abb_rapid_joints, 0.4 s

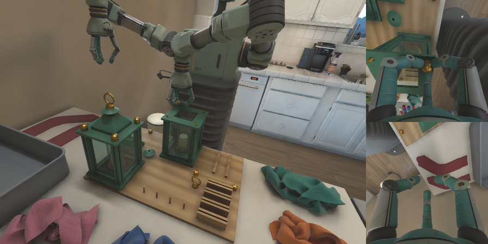R joints 144 66 -122 115 -107 122 -121, 370 -372 360, 0 0 -100, 55 -83 0, 34, tips 0 -25 146, 22 13 146, -22 13 146. L joints 114 1 -106 121 -98 77 -52, 308 -55 210, 0 0 -100, -81 -59 0, 16, tips 0 17 131, 13 -7 132, -14 -7 131. Torso joints 392. Base. Camera 963 185 530, -83 -27 -50, -36 93 9
T_ROB_R: MoveAbsJ [144.4,66.4,-122.5,115.1,-106.6,122.1,-121.0], vmax, fine, tool0;
T_ROB_R: g_MoveTo 34.5;
T_ROB_R: Set_thumb [0.0,-24.9,146.2];
T_ROB_R: Set_index [22.3,12.6,146.3];
T_ROB_R: Set_middle [-21.6,12.9,146.3];
T_ROB_L: MoveAbsJ [114.2,0.7,-106.2,120.8,-97.5,76.6,-52.2], vmax, fine, tool0;
T_ROB_L: g_MoveTo 15.6;
T_ROB_L: Set_thumb [0.0,16.6,131.4];
T_ROB_L: Set_index [13.3,-7.4,131.6];
T_ROB_L: Set_middle [-13.9,-6.9,131.2];
Set_torso [392.3];
Set_base [0.0,0.0,0.0];

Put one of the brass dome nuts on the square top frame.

T_ROB_R: MoveAbsJ [144.5,66.4,-122.4,115.2,-106.6,122.1,-120.9], vmax, fine, tool0;
T_ROB_R: g_MoveTo 34.6;
T_ROB_R: Set_index [22.5,13.3,146.3];
T_ROB_R: Set_middle [-21.9,13.0,146.4];
T_ROB_L: MoveAbsJ [115.8,0.2,-107.7,120.8,-95.7,74.0,-107.9], vmax, fine, tool0;
T_ROB_L: g_MoveTo 1.0;
T_ROB_L: Set_thumb [0.0,12.8,129.1];
T_ROB_L: Set_index [7.7,-2.9,127.6];
T_ROB_L: Set_middle [-7.3,-3.1,127.6];
Set_base [0.0,0.1,0.0];
